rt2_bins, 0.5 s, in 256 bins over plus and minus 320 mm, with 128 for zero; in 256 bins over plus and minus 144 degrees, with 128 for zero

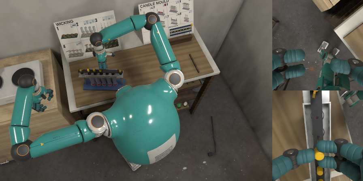R 379 8 1102, -4 -2 -100, -82 58 2, 1, tips 0 -11 129, 12 7 130, -12 7 130. L 325 399 1124, 1 0 -100, 49 -87 0, 32, tips 0 25 129, 12 -24 131, -12 -24 131. Base. Camera -369 249 2193, 40 -25 -88, -55 -84 -2

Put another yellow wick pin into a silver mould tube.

0 128 128 124 128 128 128 255 128 128 128 128 128 128 128 128 128 128 128 128 128 128 128 191 128 128 128 128 128 128 128 128 128 128 128 128
